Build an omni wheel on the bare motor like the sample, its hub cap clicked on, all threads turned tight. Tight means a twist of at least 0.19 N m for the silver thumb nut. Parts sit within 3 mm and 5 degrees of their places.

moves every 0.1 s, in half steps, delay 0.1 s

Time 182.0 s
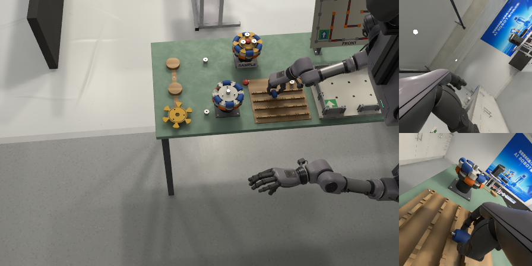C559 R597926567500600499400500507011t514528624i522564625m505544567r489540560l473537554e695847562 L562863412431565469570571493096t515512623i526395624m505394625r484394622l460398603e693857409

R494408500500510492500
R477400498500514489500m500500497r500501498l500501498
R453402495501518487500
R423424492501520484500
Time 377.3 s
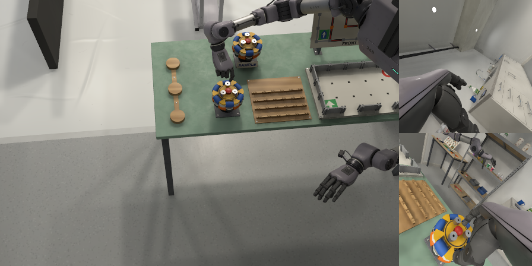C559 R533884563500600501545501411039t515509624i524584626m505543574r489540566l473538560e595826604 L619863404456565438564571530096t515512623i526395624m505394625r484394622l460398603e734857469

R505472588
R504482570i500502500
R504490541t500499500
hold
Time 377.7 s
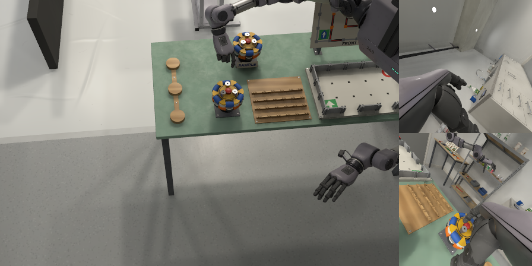C559 R534879579500600500545500411050t515502624i525591626m505543574r489540566l473538560e595812617 L619863405456565438564571530096t515512623i526395624m505394625r484394622l460398603e734857469

hold
hold
hold
hold
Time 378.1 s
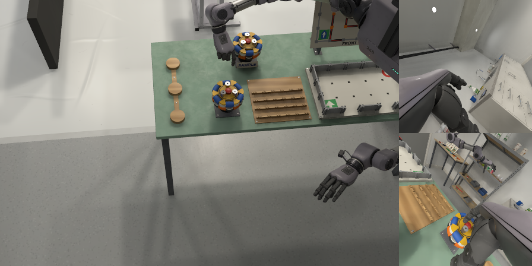C559 R534879580500600500545500411050t515502624i525591626m505543574r489540566l473538560e595810618 L619863404456565438564571530096t515512623i526395624m505394625r484394622l460398603e733857469

hold
hold
hold
hold
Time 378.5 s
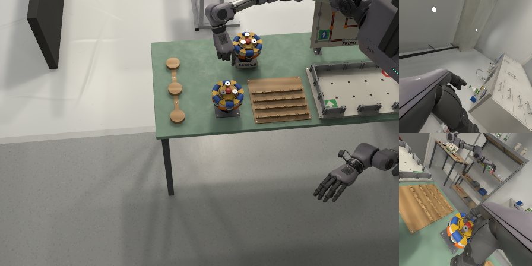C559 R534879580500600500545500411050t515502624i525591626m505543574r489540566l473538560e595810618 L619863405456565438564571530096t515512623i526395624m505394625r484394622l460398603e733857469

hold
hold
hold
hold
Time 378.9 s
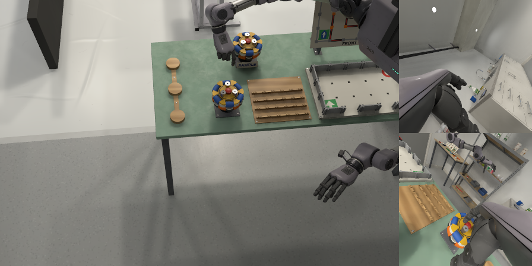C559 R534879580500600500545500411050t515502624i525591626m505543574r489540566l473538560e595810618 L619863405456565438564571530096t515512623i526395624m505394625r484394622l460398603e733857469

done
